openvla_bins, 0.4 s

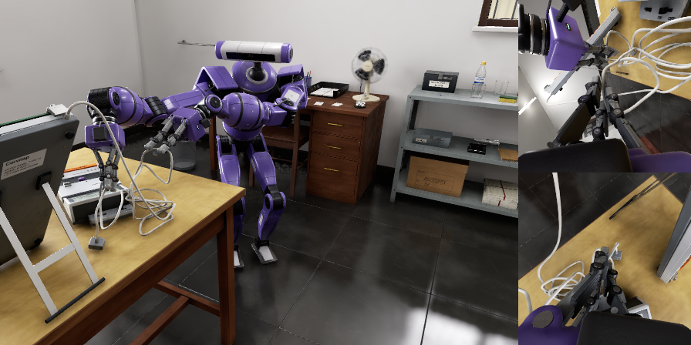R -419 33 1041, 12 98 -17, -99 10 -12, 0. L -296 -69 1102, -53 61 -59, 17 76 63, 4. Camera 1376, 1 -92 -40

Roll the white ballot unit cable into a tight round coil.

128 132 129 128 128 128 0 130 150 138 133 130 125 12
